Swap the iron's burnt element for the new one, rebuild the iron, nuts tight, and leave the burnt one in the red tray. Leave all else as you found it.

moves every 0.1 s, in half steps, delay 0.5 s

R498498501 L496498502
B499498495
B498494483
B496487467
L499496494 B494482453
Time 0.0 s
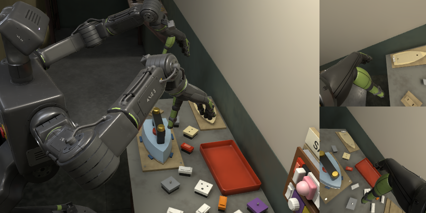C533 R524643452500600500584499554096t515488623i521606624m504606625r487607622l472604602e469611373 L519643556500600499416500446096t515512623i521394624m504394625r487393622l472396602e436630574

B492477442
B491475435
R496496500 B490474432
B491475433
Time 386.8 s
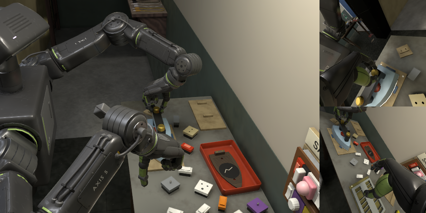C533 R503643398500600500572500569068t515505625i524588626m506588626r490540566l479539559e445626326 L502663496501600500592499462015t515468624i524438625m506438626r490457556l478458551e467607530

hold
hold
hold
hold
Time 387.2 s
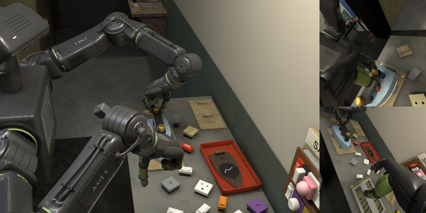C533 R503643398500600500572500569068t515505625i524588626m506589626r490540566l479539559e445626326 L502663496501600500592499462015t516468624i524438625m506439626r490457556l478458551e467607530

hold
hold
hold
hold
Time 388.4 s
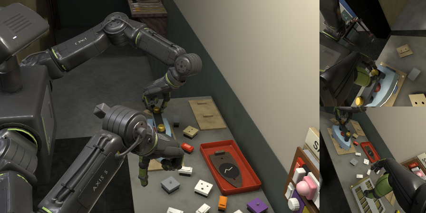C533 R503643398500600500572500569068t515505625i524588626m506588626r490540566l479539559e445626326 L502663496501600500592499462015t516468624i524438625m506439626r490457556l478458551e467607530

hold
hold
hold
hold
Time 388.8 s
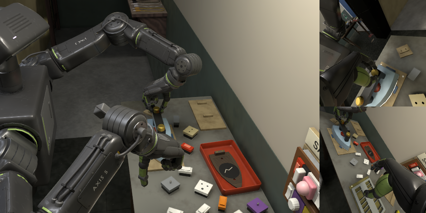C533 R503643398500600500572500569068t515505625i524588626m506588626r490540566l479539559e445626326 L502663496501600500592499462015t516468624i524438625m506439626r490457556l478458551e467607530

hold
hold
hold
hold
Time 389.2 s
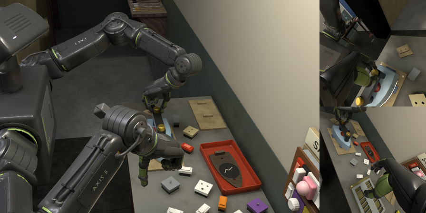C533 R503643398500600500572500569068t515505625i524588626m506588626r490540566l479539559e445626326 L502663496501600500592499462015t516468624i524438625m506439626r490457556l478458551e467607530

hold
hold
hold
hold
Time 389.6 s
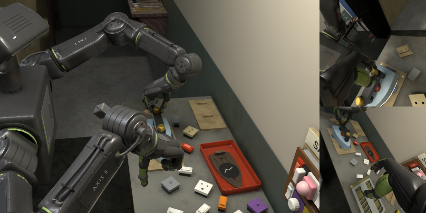C533 R503643398500600500572500569068t515505625i524588626m506588626r490540566l479539559e445626326 L502663496501600500592499462015t516468624i524438625m506439626r490457556l478458551e467607530

hold
hold
hold
hold
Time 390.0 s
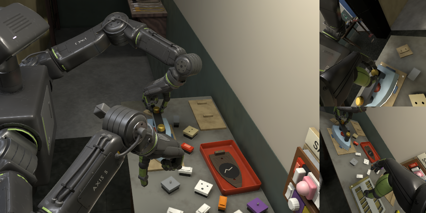C533 R503643398500600500572500569068t515505625i524588626m506588626r490540566l479539559e445626326 L502663496501600500592499462015t516468624i524438625m506439626r490457556l478458551e467607530

hold
hold
Lt502484496i498509497
hold
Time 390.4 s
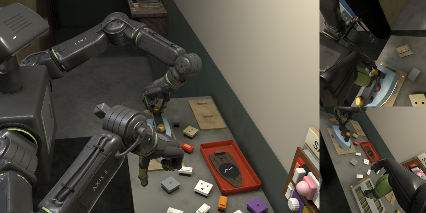C533 R503643398500600500572500569068t515505625i524588626m506588626r490540566l479539559e445626326 L502663496501600500592499462015t516468624i524438625m506439626r490457556l478458551e467607530

hold
hold
hold
hold
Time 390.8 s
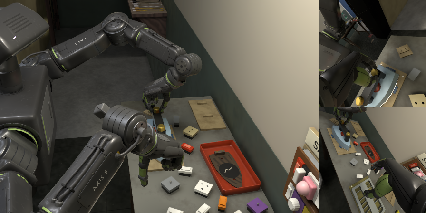C533 R503643398500600500572500569068t515505625i524588626m506588626r490540566l479539559e445626326 L502663496501600500592499462015t516468624i524438625m506439626r490457556l478458551e467607530

hold
hold
L498492501500490500500t501488497i498507498m500506498
L498486501500476500500t500496499i499502499m500502499e495492502
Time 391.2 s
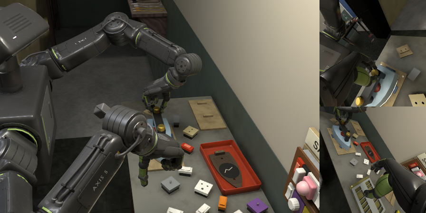C533 R503643398500600500572500569068t515505625i524588626m506588626r490540566l479539559e445626326 L502663496501600500592499462015t516468625i524438625m506439626r490457556l478458551e467607530

L499484503499458498500t500501500i500499500m500499500e492490508
L498482501499442498500t500503500i500497500m500497500e490494517
L496488502498424501500t500505500i500496500m500496499e488500532
L497496503498410501500t500511499i500489500m500490499r500500503l500502504
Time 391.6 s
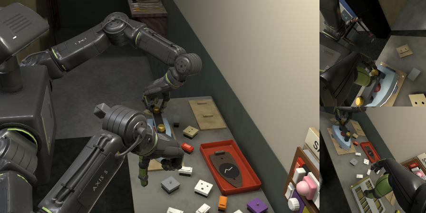C533 R503643398500600500572500569068t515505625i524588626m506588626r490540566l479539559e445626326 L502663496501600500593499464015t516469625i524438625m506438626r490457556l478458551e467607530

L499500503500404500500t500508499i500492500m500492499r500501504l500501503e476524570
L498500501500402500500i500496500r500502507l501502506e471538583
L496498502500402500500t500501500m500499500l501500503e462546589
L496496502499402498500r500499503l500500503e453540586
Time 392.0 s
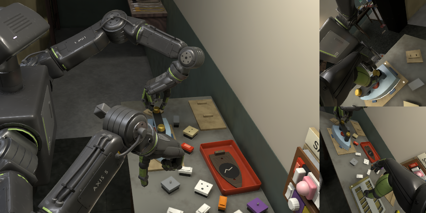C533 R503643398500600500572500569068t515505625i524588626m506588626r490540566l479539559e445626326 L502661496502600500600498498020t515471625i524435625m506436626r490457556l478458551e466606532

L497498503499402498500t500499500r500500502l500500502
L497498503499402498500r500500502
L496498502499402498500e429480553
L496498502498402501500l501500501
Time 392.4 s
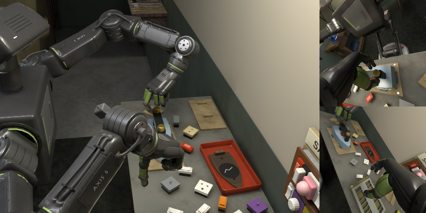C533 R503643398500600500572500569068t515505625i524588626m506588626r490540566l479539559e445626326 L502661496501600500576499565037t515479624i524427625m506427625r490459562l478460556e461610546

L498496501498404501500r500501501e433458527
L497496499499406498500
L497496499499412498500e451430489
L497498499497422499500
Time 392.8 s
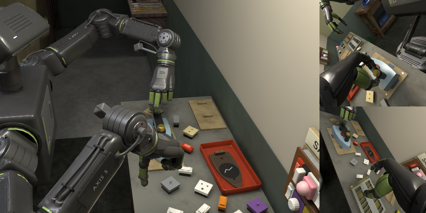C533 R503643398500600500572500569068t515505625i524588626m506588626r490540566l479539559e445627326 L502660497502600501502499600037t515479624i524428625m506427625r490459565l478461558e445613566

L499498498500424500500e471410449
L500498500500426500500e476400425
L498496501500428500500e484416424
L498498501500426500500e501452443
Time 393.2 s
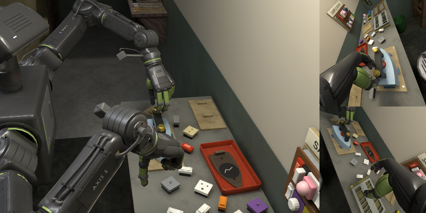C533 R503643398500600500572500569068t515505625i524588626m506588626r490540566l479539559e445626326 L502660498502600501437500577036t515479624i524428625m506427625r490460566l479460559e433601568

L500498500500422500500e521484464
L501498502499418498500e542502475
L503498501499410498500e559514474
L503498501497404499500e569520463
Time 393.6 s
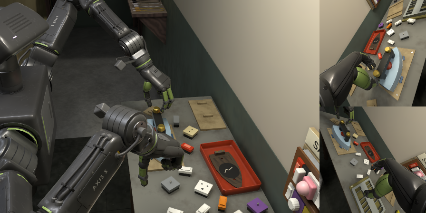C533 R503643398500600500572500569068t515505625i524588626m506588626r490540566l479539559e445626326 L502660497502600501406501533036t515479624i524428625m506427625r490460566l479460559e427582554

L500500500498402501500
L498500501500400500500
L498498501500400500500
L498498501500402500500e550516439
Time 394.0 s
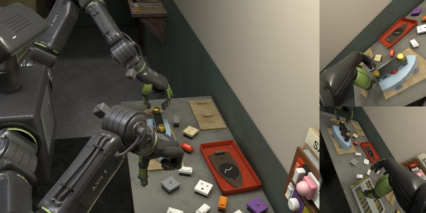C533 R503643398500600500572499569068t515505625i524588626m506588626r490540566l479539559e445626326 L502660497502600501402502480036t515479624i524428625m506427625r490460566l479460559e432581549

L498500501498402501500e560542467
L499500503498402501500
L498500505500402500500
L496500502500408500500e526516460
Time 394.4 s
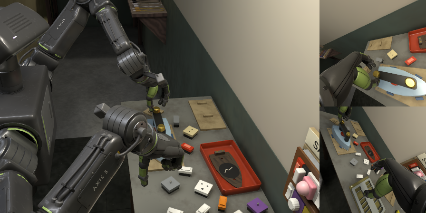C533 R503643398500600500572500569068t515505625i524588626m506588626r490540566l479539559e445626326 L502660496502600500449501414036t515479624i524428625m506427625r490460566l479460559e447581532

L496502502500418500500
L498504501500432500500e515512478
L497510503500452500500e503498472
L497512503500472500500e496488467
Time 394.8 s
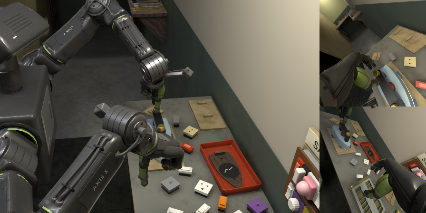C533 R503643398500600500572500569068t515505625i524588626m506588626r490540566l479539559e445626326 L502660496501600500521499402036t515479624i524428625m506427625r490460566l479460559e457589524

L499506503500486500500e495492478
hold
hold
Li500501500m500501500
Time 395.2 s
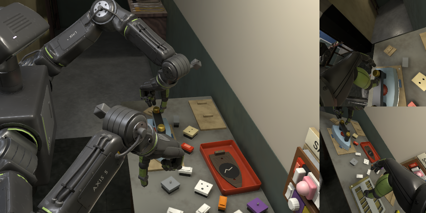C533 R503643398500600500572500569068t515505625i524588626m506588626r490540566l479539559e445626326 L502662496501600500567499426036t515479624i524428625m506427625r490460566l479460559e460590518

L496498502499504498500t500496500i500505500m500505500
L496500500499506498500i500505500
L498500501500506500500t500496500i500505500m500505500
L499498503500506500500t500497500i500505500m500505500e505506507
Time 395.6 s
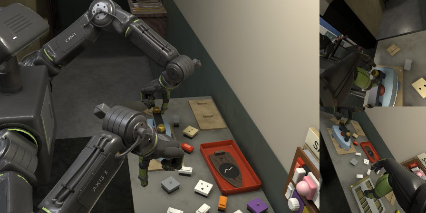C533 R503643398500600500572500569068t515505625i524588626m506588626r490540566l479539559e445626326 L502663496501600500571499430036t515479624i524428625m506427625r490460566l479460559e460589515

L498498501500506500500t500497500i500505500m500505500e506508513
L496500502500506500500t499497500i500505500m500505500e505506511
L499498503500516500500t499496500i500506500m500505500e498500505
L498498501500530500500t500496500i500506500m500505500
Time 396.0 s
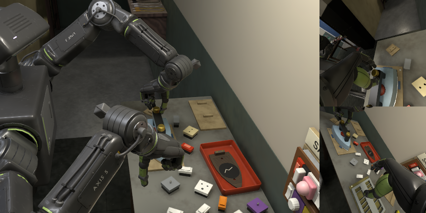C533 R503643398500600500572500569068t515505625i524588626m506588626r490540566l479539559e445626326 L502663496502600499569498428029t515476624i524432625m506432625r490460566l479460559e459589516

L498498501500552500500t500496500i500501499m500500499
L498498501500572500500t501495499i499504499m500503499
L498500501500588500500t501489497i498506497m500506497r500500497l500500498
L498498501500598500500t501485495i498510497m500509497e478490554
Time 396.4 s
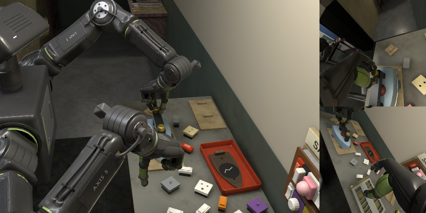C533 R503643398500600500572500569068t515505625i524588626m506588626r490540566l479539559e445626326 L502663496501600500564499423019t515472624i524438626m506438626r490460566l479460559e460590518

L498498501497600499500r500500497l501500497
L499498503497600499500r500500497
L498498501500598500500l501499498e460496568
L498498501502600499500i499508498m499507497r500500497l500500498
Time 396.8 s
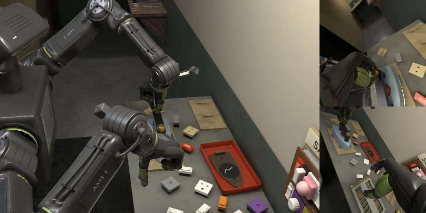C533 R503643398500600500572500569068t515505625i524588626m506588626r490540566l479539559e445626326 L502663496501600500517500401016t515470624i524439626m506438625r490460565l479460559e456587522

L496498502500600500500
L496498502500600500500i498508497r500499497l500500498e453532593
L497498503500600500500
L497498503500598500500r500499498l500499498e455550585
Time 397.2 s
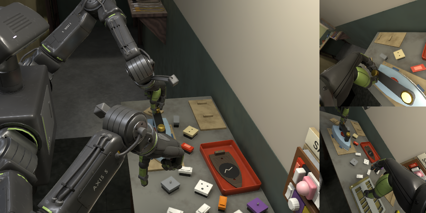C533 R503643398500600500572500569068t515505625i524588626m506588626r490540566l479539559e445626326 L502663497501600499444500417015t515470624i524440626m507439625r490460562l479460556e450586537

L499498503497592499500
L499498503498584501500r500499498l500499498
L499498503500578500500
L499498503500578500500e496560535
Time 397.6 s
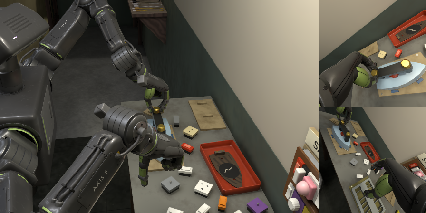C533 R503643398500600500572500569068t515505625i524588626m506588626r490540566l479539559e445627326 L502663497501600501402501479015t515470624i524440626m506439625r490460559l478460553e440593556

L499498503498578501500r500498499l500499500e511580530
L500498504498582501500e527594521
L500498504500584500500e537584505
L500498504500590500500
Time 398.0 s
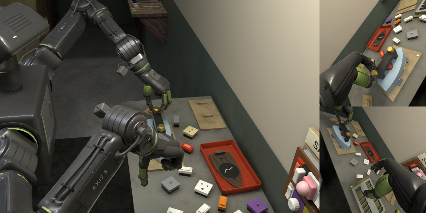C533 R503643398500600500572500569068t515505625i524588626m506588626r490540566l479539559e445626326 L502663497501600501410501543015t515470624i524440625m506439625r490459556l478459551e434604569

L499498503501598502500
L499498503501602502500t499487496
L499498503501602502500
L499498503501602502500e569508437
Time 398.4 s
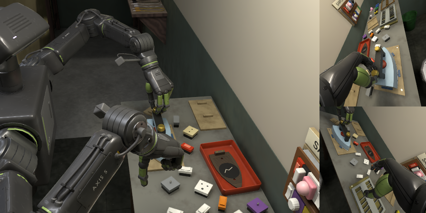C533 R503643398500600500572500569068t515505625i524588626m506588626r490540566l479539559e445626326 L502663497502600500451501587015t516470624i524439626m506439625r490457556l478458551e439622573

L498498501501602502500e563494431
L498498501501602502500e562486423
L498498501501602502500
L498498501502600499500e542474427
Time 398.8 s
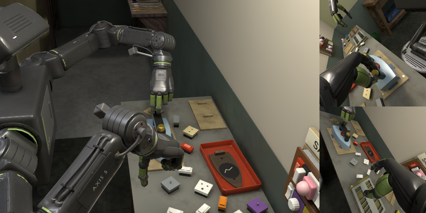C533 R503643398500600500572500569068t515505625i524588626m506589626r490540566l479539559e445626326 L502663497502600499523500597015t515469624i524439626m506439625r490457556l478458551e452629565

L498498501502596499500e527430427
L498498501504592500500e511402425
L498496501504588500500e501408428
L498496501502574499500e497432443
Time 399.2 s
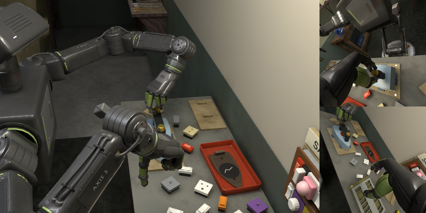C533 R503643398500600500572500569068t515505625i524588626m506588626r490540566l479539559e445626326 L502663497501600498579500562015t515469624i524439626m506439625r490457556l478458551e462628554

L498498501502552499500
L498498501502532499500e499482478
hold
Lt499489497i499508498m500506498
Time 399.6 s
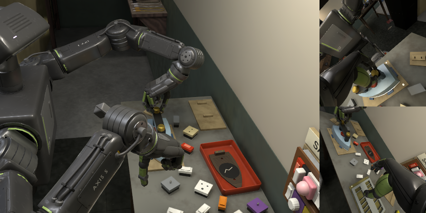C533 R503643398500600500572500569068t515505625i524588626m506588626r490540566l479539559e445626326 L502663496501600498599499487015t515470624i524439625m506439625r490457556l478458551e467611535

Lt499492498i499506498m500505498
L498496501500500500500
Lt500490498
L498498501t500491498
